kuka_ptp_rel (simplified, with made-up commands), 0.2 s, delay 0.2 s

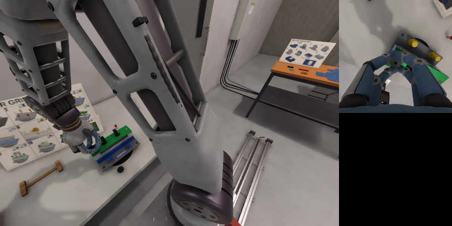R joints -21 20 123 -2 35 81, 689 158 121, 4 -1 -100, 53 -85 3, 0, tips 19 -6 146, 18 2 145, -18 7 147, -18 0 144. Torso joints 435. Base. Camera 258 129 564, 51 -54 -66, -73 -69 0

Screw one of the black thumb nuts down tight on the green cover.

PTP_REL {A1 -0.19, A2 -0.23, A3 0.20, A4 -0.72, A5 -0.05, A6 24.91}
GRIP(0.2)
